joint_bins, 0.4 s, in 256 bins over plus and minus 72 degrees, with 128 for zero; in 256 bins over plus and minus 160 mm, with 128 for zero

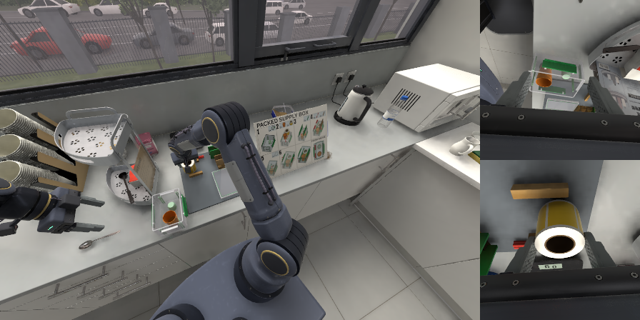R joints -18 51 -12 82 -31 33 41, 627 -136 65, 37 -6 -93, 16 99 0, 66. L joints -4 23 -11 92 9 70 -106, 465 203 194, -5 -42 -91, 99 -12 0, 80. Torso joints 585. Base. Head -35 49. Camera 38 -45 696, 54 -38 -75, -58 -81 0

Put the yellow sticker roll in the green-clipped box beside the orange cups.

124 117 130 127 131 142 125 145 128 128 128 128 128 128 128 185 128 128 128 128 128 128
